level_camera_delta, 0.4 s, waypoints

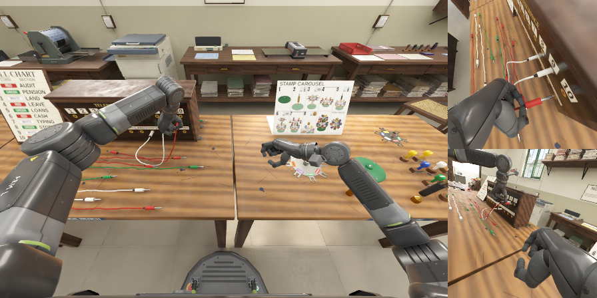R 162 456 366, -53 85 1, -53 -34 77, 7, tips 18 31 106, 18 63 108, 7 44 74, -10 40 66, -21 39 60. L -212 440 525, 33 90 28, 92 -37 13, 0, tips 17 -37 107, 19 -52 108, 7 -45 63, -10 -43 56, -22 -42 51. Base. Head 0 46. Camera 611, 0 73 68, 100 0 0

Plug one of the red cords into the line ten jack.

R500500500500500500501t500500500i500500500m500500500r500500500l500500500 L500501502501500500500t501493496i501508496m500500499r499499499l500500500
